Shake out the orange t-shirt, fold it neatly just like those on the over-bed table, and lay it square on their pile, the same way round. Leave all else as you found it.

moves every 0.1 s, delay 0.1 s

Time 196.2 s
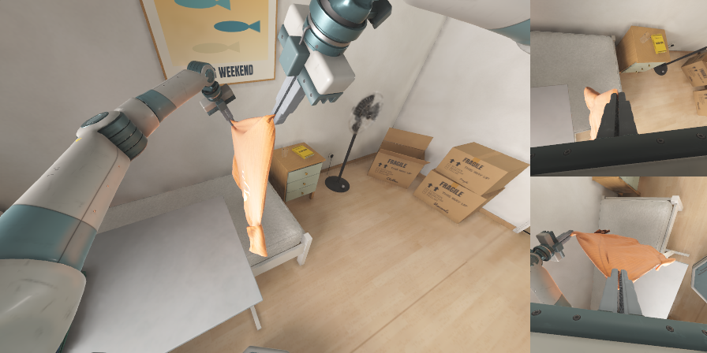C540 R507540345471582550536557426005e609505308 L463588450523585548583458536003e414549341

hold
hold
hold
hold
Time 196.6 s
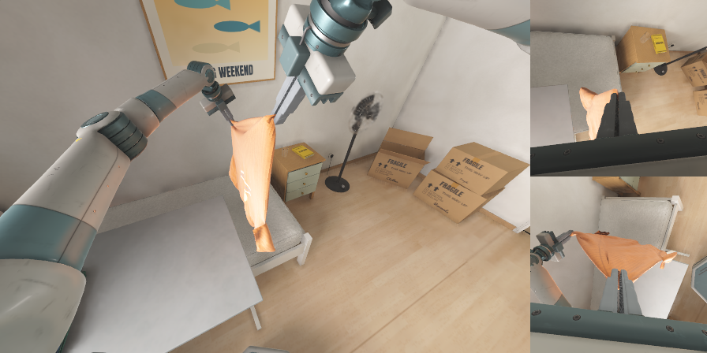C540 R507540345471582550536557426005e609505308 L463588450523585548583458536003e414549341

hold
hold
hold
hold
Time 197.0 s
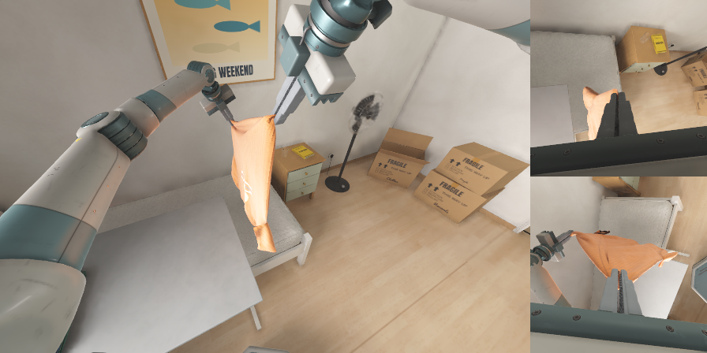C540 R507540345471582550536557426005e609505308 L463588450523585548583458536003e414549341

hold
hold
hold
hold
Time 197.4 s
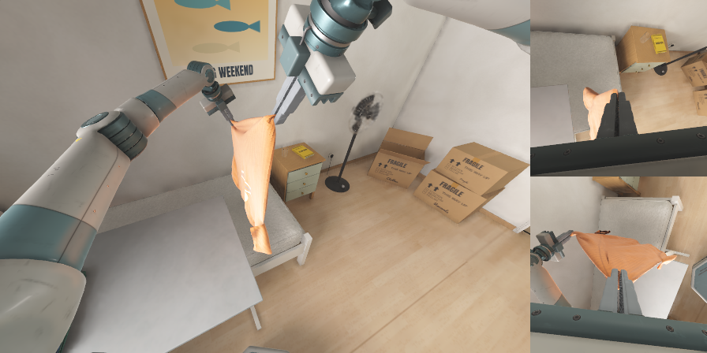C540 R507540345471582550536557426005e609505308 L463588450523585548583458536003e414549341

hold
hold
hold
hold
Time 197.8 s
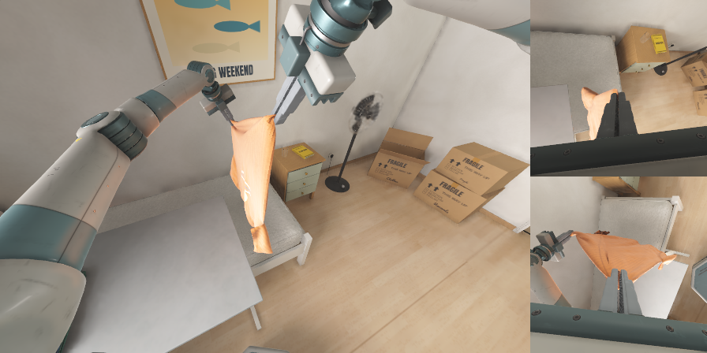C540 R507540345471582550536557426005e609505308 L463588450523585548583458536003e414549341

hold
hold
hold
hold
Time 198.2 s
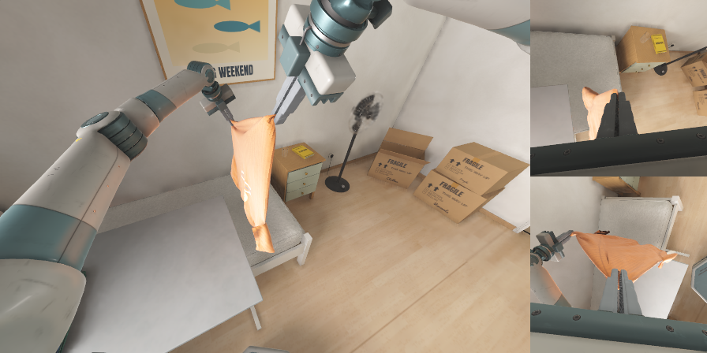C540 R507540345471582550536557426005e609505308 L463588450523585548583458536003e414549341

hold
hold
hold
hold
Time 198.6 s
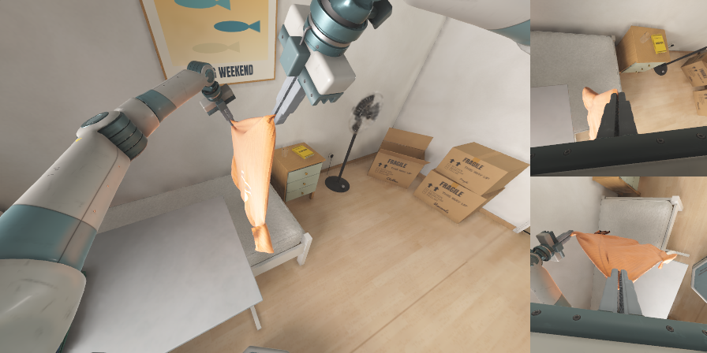C540 R507540345471582550536557426005e609505308 L463588450523585548583458536003e414549341

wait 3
R501500498 L500501498
R501504498e502507499 L500505498e508503502
R501510498e502512499 L500511499e508508502
R501517497e502519499 L500517499e509515502
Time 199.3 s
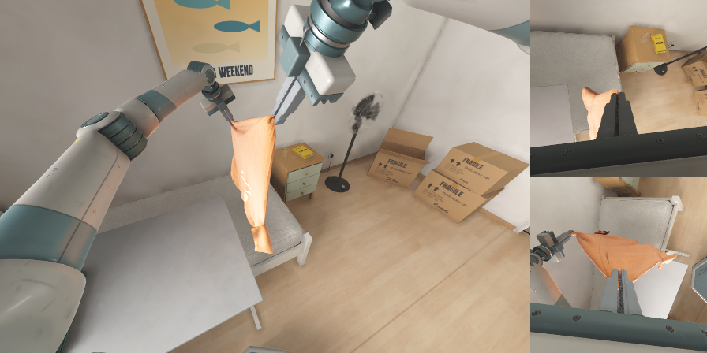C540 R507540345471582550536557426005e609505308 L463588450523585548583458536003e414549341

R500522498e501526501 L501522499e508523502
R500528498e501531502 L500528498e507529502
R500532498e501535503 L500533498e506533502
R500534498e502536503 L500535498e506534502
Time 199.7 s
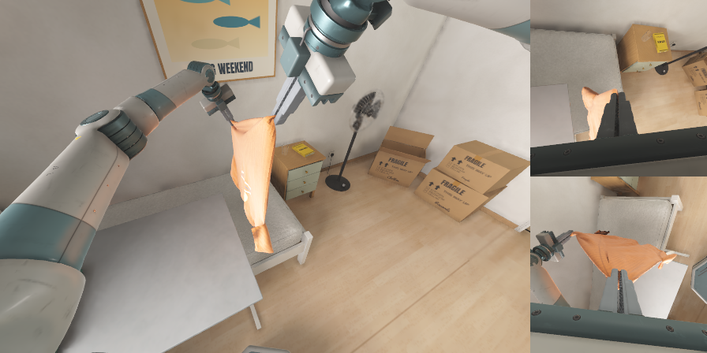C540 R507540346471582550536557426005e609504308 L463589451523585548583458536003e414548342

R501532497e502535502 L500533498e507533502
R501531497e502534502 L500532498e507533502
R501528497e501532501 L500528498e507530502
R500528497e501532501 L500528498e508530502
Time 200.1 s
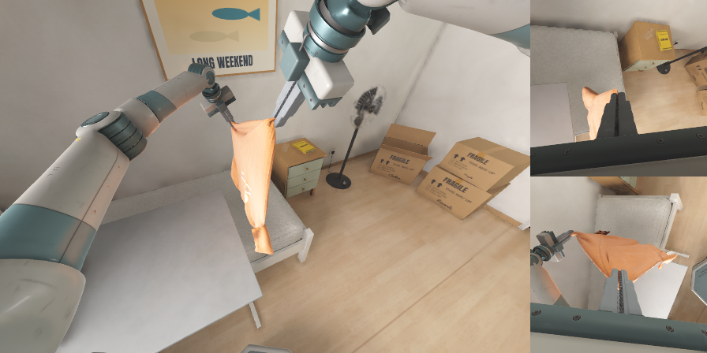C540 R508541345471582550536557426005e609506308 L463590450523585547583458536003e414550341

R500528498e501533501 L500528499e508530502
R500529498e501534501 L500529499e508531502
R501530498e501535501 L501530499e508532502
R501530498e501535501 L501530498e507532502
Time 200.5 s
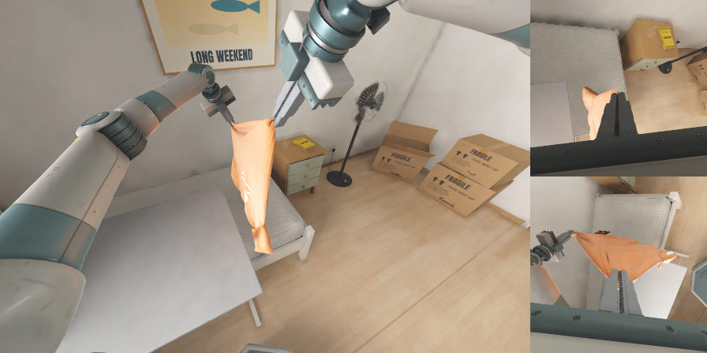C540 R507541345471582550536557426005e609506308 L463590451523585548583458536003e414550342

R501530498e501535501 L501531498e507532502
R501531498e501535502 L500532498e506533502
R500529498e501533502 L499530498e507532502
R500528498e501532502 L499529498e507531502
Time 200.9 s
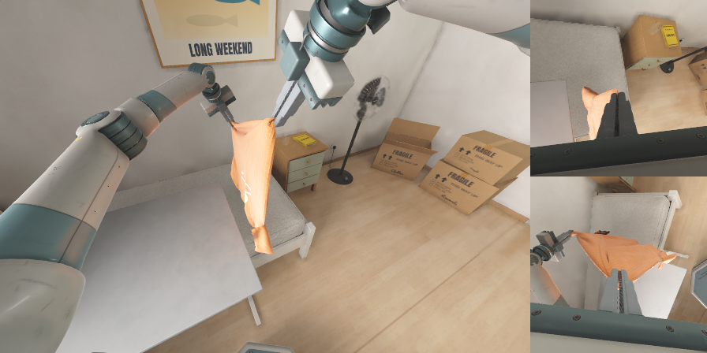C540 R508541346471582550536557426005e609506308 L463590451523585548583458536003e414550342

R500527498e501532501 L500528499e507530502
R500527497e501532501 L500528499e507529502
R501528497e501533501 L501528499e507530502
R501529497e501533501 L501529498e507531502
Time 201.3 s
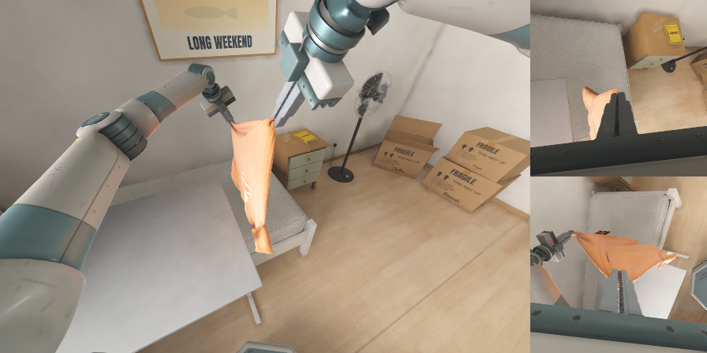C540 R507541346471582550536557426005e609506308 L463590451523585548583458536003e414550342

R501529498e501534501 L500529498e507532502
R501529498e501534501 L500530498e507532502
R500528498e501533501 L500529499e507531502
R500526498e501531500 L500526499e507529502
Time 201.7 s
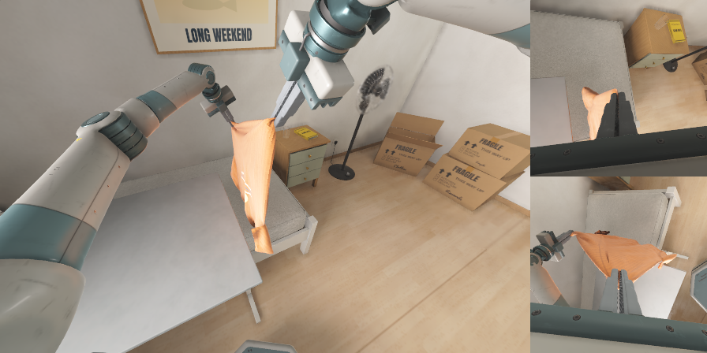C540 R508541346471582550536557426005e609506308 L463590451523585547583458536003e414550342

R500521498e500528500 L500521499e508525502
R501515498e500522500 L500515498e507519502
R501509498 L500509498
hold
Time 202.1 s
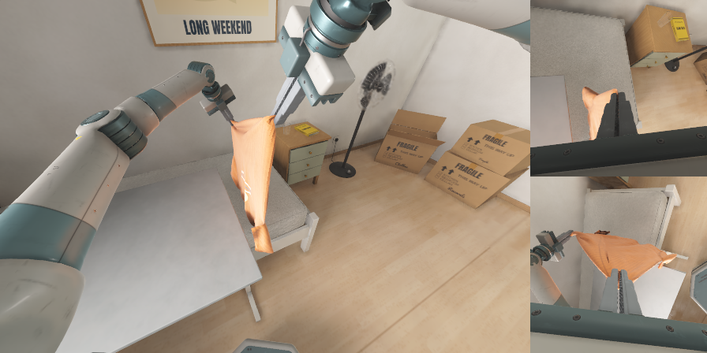C540 R507539346471582549536557426005e609504307 L463588451523585548583458536003e414548342

hold
hold
hold
R500499498
hold
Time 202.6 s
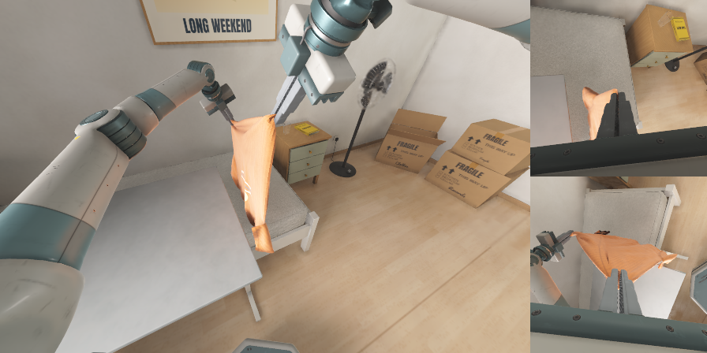C540 R507540346471582550536557426005e609504308 L463588451523585548583458536003e414548342

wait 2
R501504495499500500500 L501505496499500501500
R502511492498500500500 L502512493498500501500
R504521488496499500500 L503522489496501502500
R504529484493499501500 L503531485495502503500
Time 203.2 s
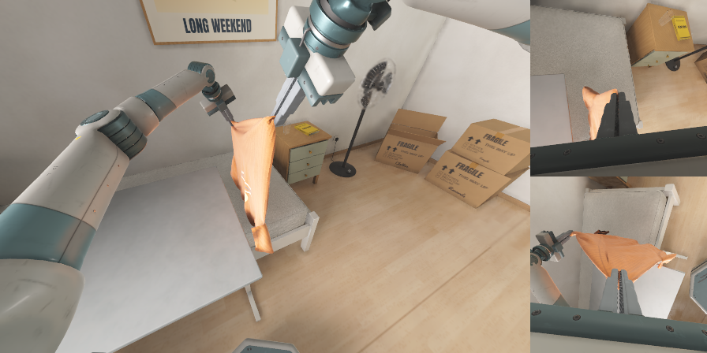C540 R508542344471583548536556426005e610505308 L464591449522586546583459537003e414549342

R504538479490498501500 L503540480494502504500
R503545475488498501500 L503548476493502505500
R501551471487498501500 L501553473492502506500
R496552469486498502500e507530511 L498553471493502507500
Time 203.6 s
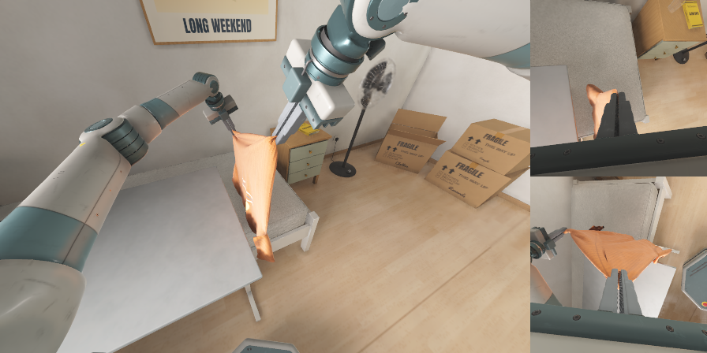C540 R509553339470586540537549421005e612512311 L464603444519589540586465538003e412556342

R486548466486499503500 L492549470494501507500
R475542464486499504500 L484542470496500507500e482518494
R464535463487499505500 L477536471496500506500e479513493
R457530464488499505500 L473530473497500506500
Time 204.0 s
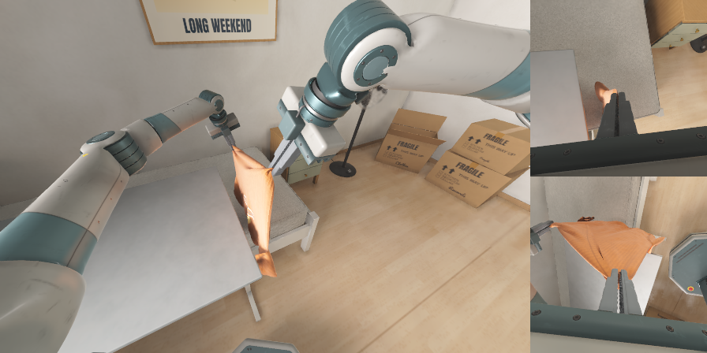C540 R504569329467590527536539415005e609519315 L462618435513593534588473539003e406561339

R453527466489499505500 L470527474497500505500
R452525467490499505500 L470524476498500505500
R451525469491499505500 L470522478498500505500
R451526470492499505500 L471521481498500505500
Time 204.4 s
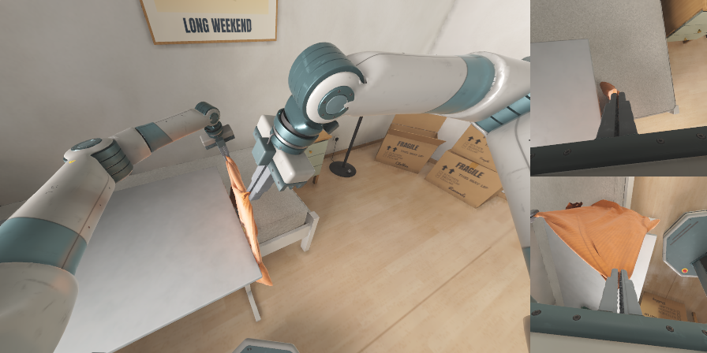C540 R490577319462591516535530411005e597523323 L453626428508595532590479539003e398564336

R451527472492499504500 L471520483498500505500
R452528473492499504500 L472520484499500505500
R451528474492499504500 L471518485
R451528474492499504500 L472517486500500504500
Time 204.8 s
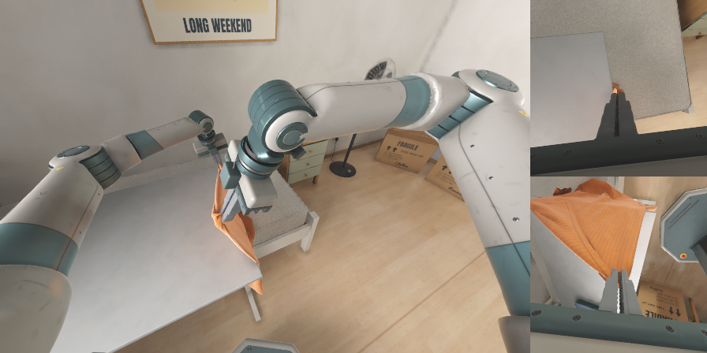C540 R475586311459591508535524409005e582530329 L444633423503595530591485540003e392567332

R450527475492499504500e453525512 L472516487500499504500
R450527475493499503500 L473515487500499504500
R450527476493499503500 L474514488501500504500
R451529476493499503500 L474514488501500504500
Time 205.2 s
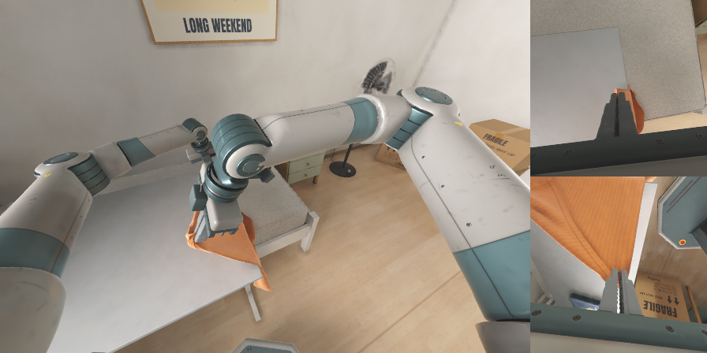C540 R459596304456590500535517408005e566537332 L435638419499596530591488540003e386569329

R452530477493499503500 L474514489501500504500
R453532478494499503500 L476515489501500504500
R455535479494499503500 L477515490501500504500e490504493
R457538480495499503500 L480516491500500505500
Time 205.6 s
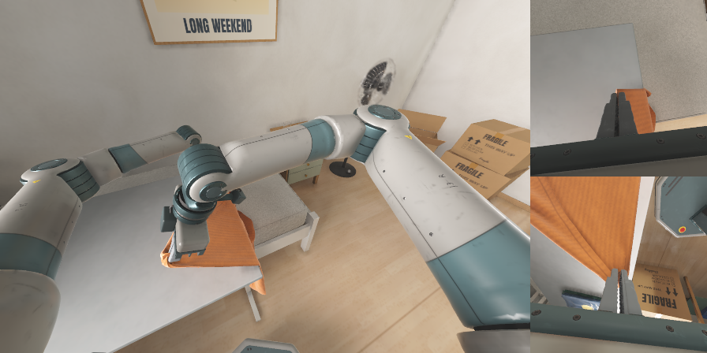C540 R444606297454589494535511407005e552546333 L427643416496595530591491540003e381571325

R460542481495499503500 L481516492500500505500
R464545482495498502500 L484516493500500505500
R468548483495498502500 L485517493500499505500
R470550484496498502500 L487517493500499506500
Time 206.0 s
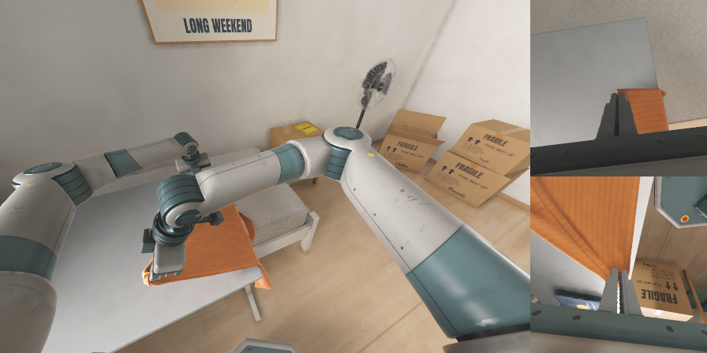C540 R431621292452587487536506407005e541559332 L421650413490595530592497540003e379572324

R473552486496498502500 L488517494500500506500
R475553487497498502500 L489516495500500506500
R478555488497498501500e482541489 L490515496500500506500
R481555489497498501500e483540488 L492515496499500506500
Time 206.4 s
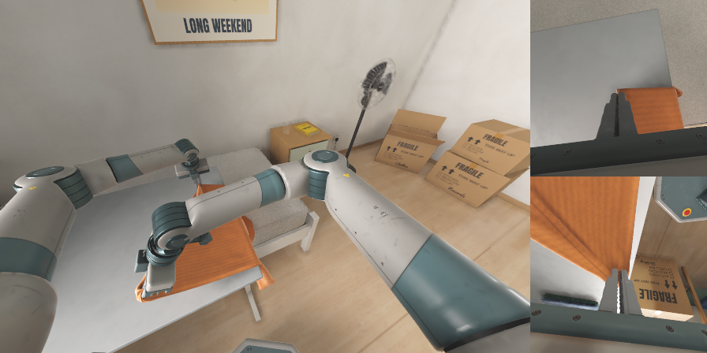C540 R422637288452586483538503407005e534572329 L417655411485594529591503540003e379574323

R484551491e486537488 L494513496499500505500
R487545493498498501500e490533489 L496511497500500504500
R491536495e493526491 L498508498500500503500
R494527496e495519493 L499506499500500503500
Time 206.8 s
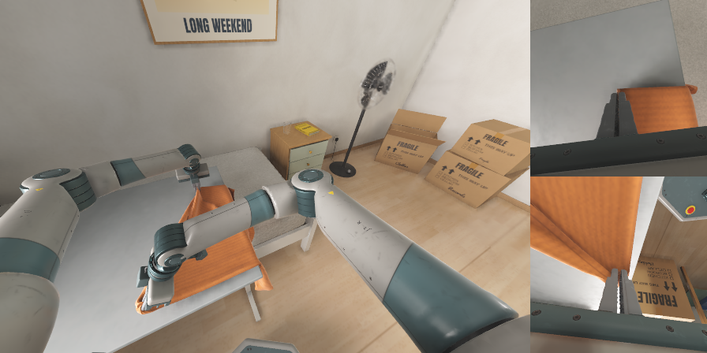C540 R418652286451585480539500408005e530582325 L415659410480594528591507540003e381576324

R497517497e497513495
Re500506498
hold
L500499499
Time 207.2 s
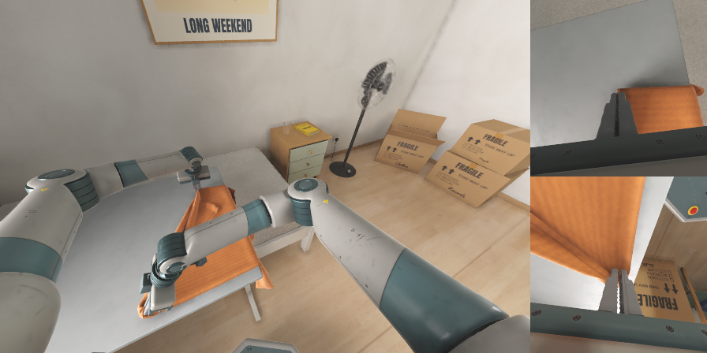C540 R417657285451585480539501408005e529585324 L415661411479594528591509540003e382576324

hold
hold
hold
hold
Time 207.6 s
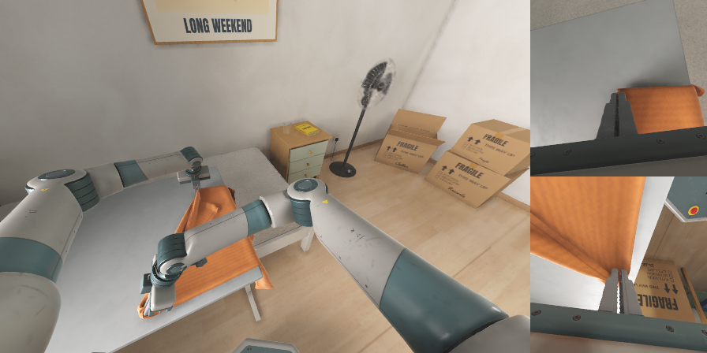C540 R417657285451585480539501408005e529585324 L415661410478594528591509540003e382576324

hold
hold
B497505500
B491516500
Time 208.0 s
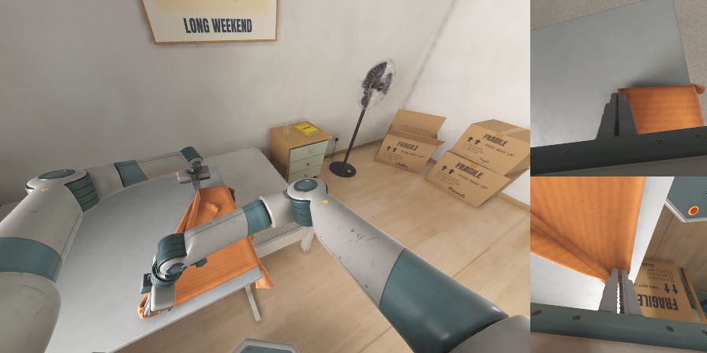C540 R417657285451585480539501408005e528585324 L415661410478594528591509540003e381576324

B484527500
B481533500
B484528500
B492516500
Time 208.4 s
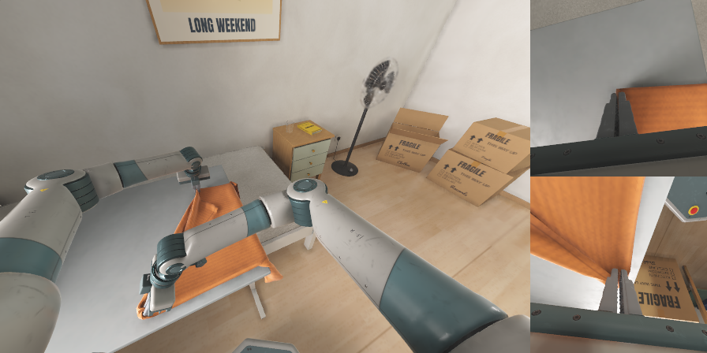C540 R417657285451585480539501408005e528585324 L415661410479594528591509540003e380576324

B499511500
B505519500
B508534499
B509546500
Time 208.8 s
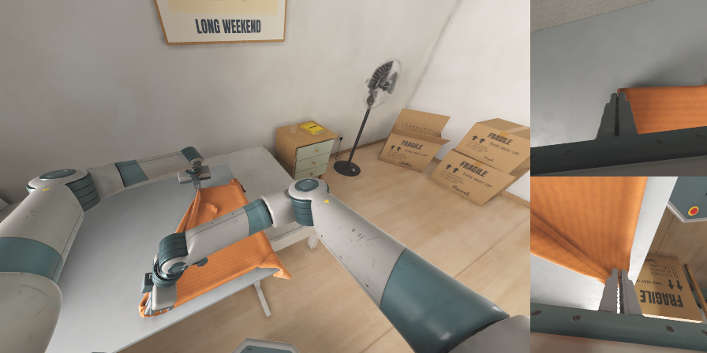C540 R415656286450584480539501408005e526585325 L414660411477593528591510540003e379577325

B509551500
B508548500
B507538500
B504522500
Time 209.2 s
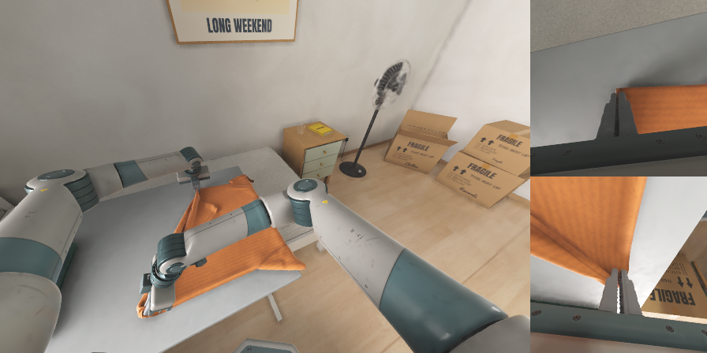C540 R417657285452585480539500408005e529585325 L416661410479594528591508540003e382576324

B500510499
B494511500
B486523500
B479536500
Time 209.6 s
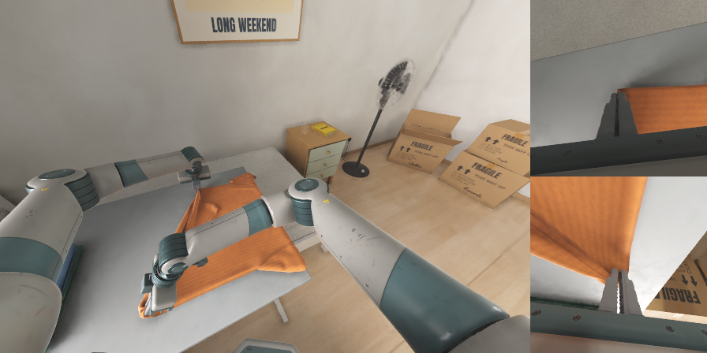C540 R416656285450584480539501408005e526585323 L414660410478593528591510540003e378576323

B473547500
B471553500
B470553500
B472549500
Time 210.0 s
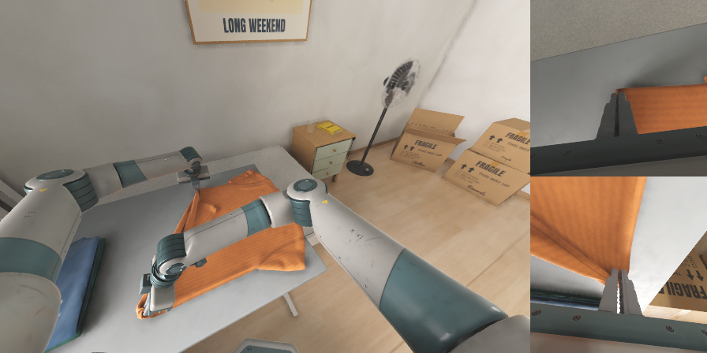C540 R417657285452585480539501408005e527585323 L415661410479594528591509540003e379576323

B476541500
B483531499
B490517500
hold
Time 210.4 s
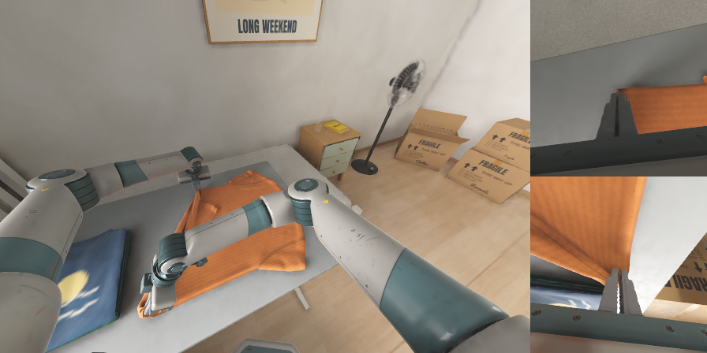C540 R418657286452585480539501408005e530585325 L416661411479594528591509540003e383577325

hold
R502498498
hold
hold
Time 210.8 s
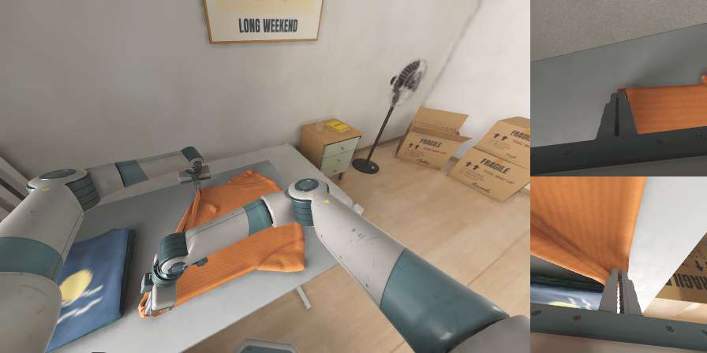C540 R417657286451585480539501408005e529585324 L415661410478594528591509540003e381576324

hold
hold
hold
R501499499500500500500 L501498499
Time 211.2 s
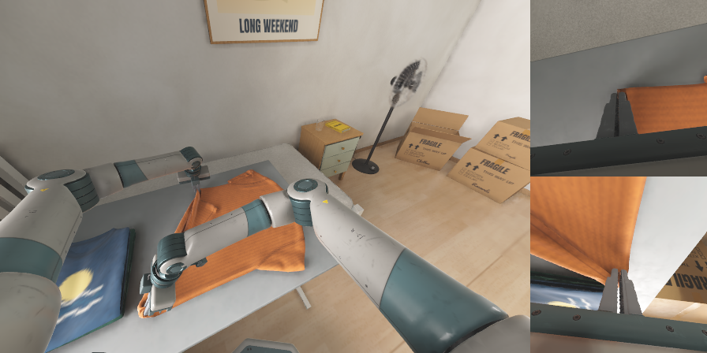C540 R417657285451585480539501408005e529585325 L415661410479594528591509540003e382576324

hold
L499499498501500500500
L497500498501500498500
L495502496501500497500
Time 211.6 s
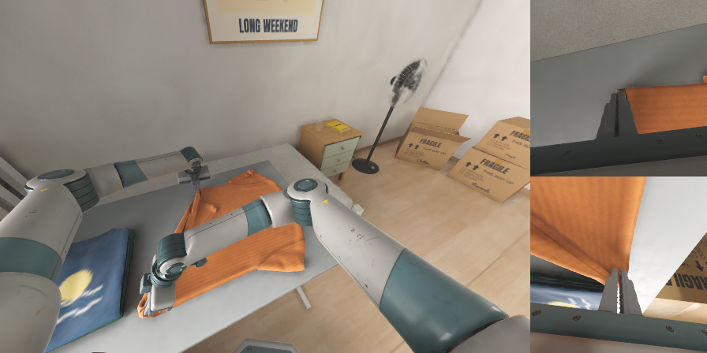C540 R417657285451585480539501408005e529585324 L415661410479594528591509540003e381576324

L491504495501500494500
L490505493501500493500
L489504494501500494500
L492502495500500495515
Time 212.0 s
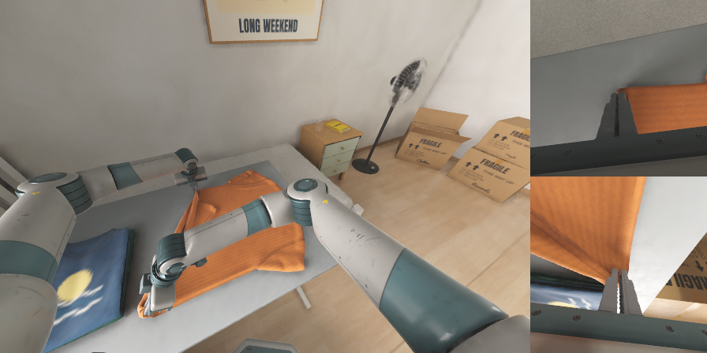C540 R417657285451585480539501408005e529585324 L412662409484594529591503540003e376577320

hold
hold
hold
L500499498500500500517
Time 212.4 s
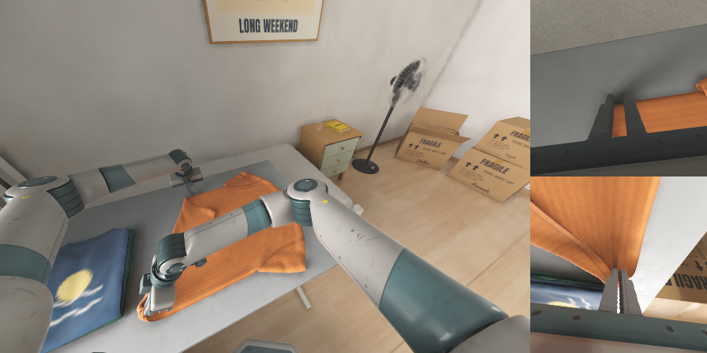C540 R417657285451585480539501408005e529585324 L410663408487595529592500540018e375577319

hold
hold
L501499499
hold
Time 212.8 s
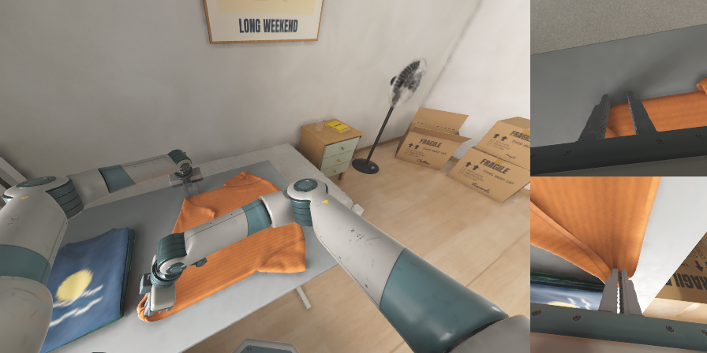C540 R417657285451585480539501408005e529585324 L410663408487595528592500540035e375577319

hold
hold
hold
L501499500
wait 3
L501491499500500500503
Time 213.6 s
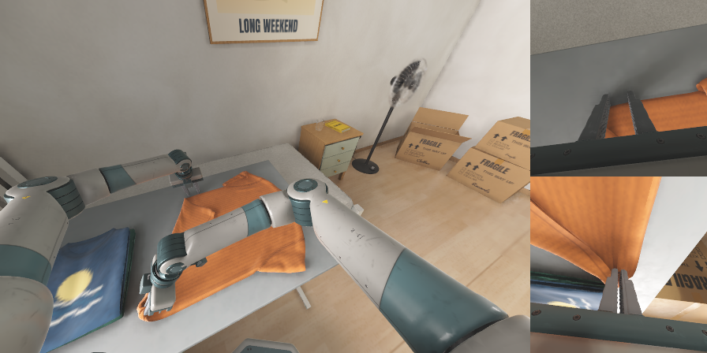C540 R417657285451585480539501408005e529585324 L410663408487595528592500540035e375578319

L501483499499500500507
L501470499498500499500
L502462498497502500503
L506460497495507502500
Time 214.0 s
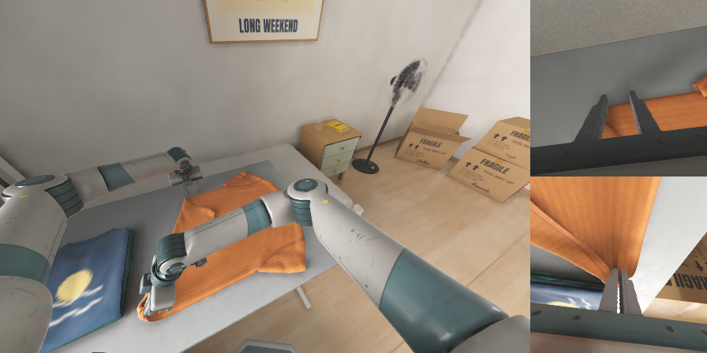C540 R417657285451585480539501408005e529585324 L410656408488596527592500540045e374575319

L510465494492513505500
L513473493491518508500
L514480492490521509504e515485514
L515485492491522509500
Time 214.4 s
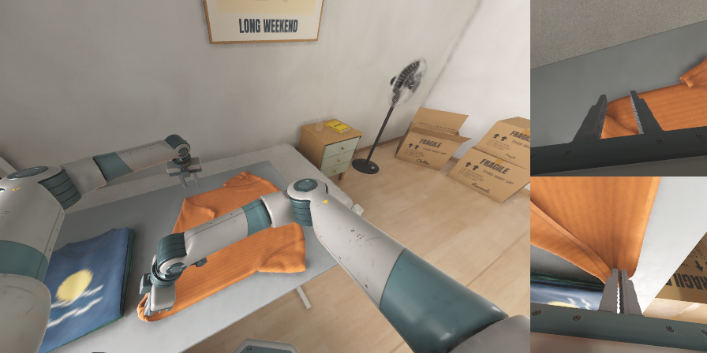C540 R417657285451585480539501408005e529585325 L413648407486597522596507527049e377570322

L515488492491523509500
L515492491491523509500
L516494491491523509503
L516496490490523508500
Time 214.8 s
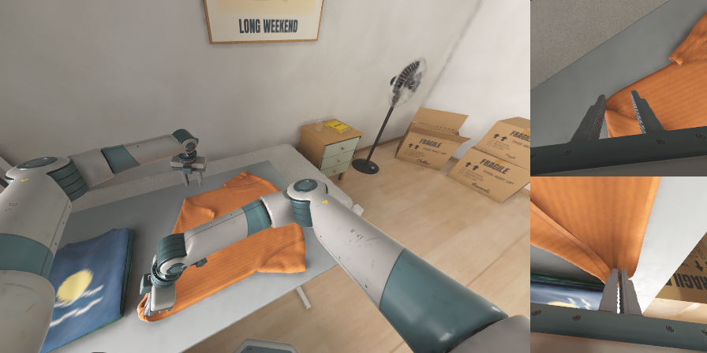C540 R417657285451585480539501408005e529585324 L418645404481597516598520498052e381567326

L518497489489523507500
L518498488489522506500
L519498487489522506503
L518498487489522506500
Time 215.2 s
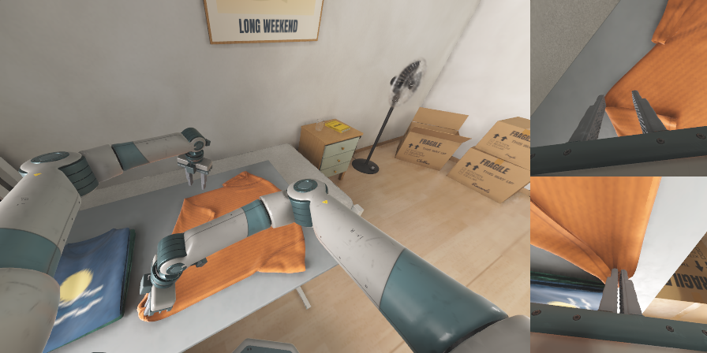C540 R417657285451585480539501408005e529585324 L423645402478597511594524475055e386566329

L519498486489523506500e519496512
L520499486489523505500e519494512
L520499485489523505503e518495511
L521499484488522505500
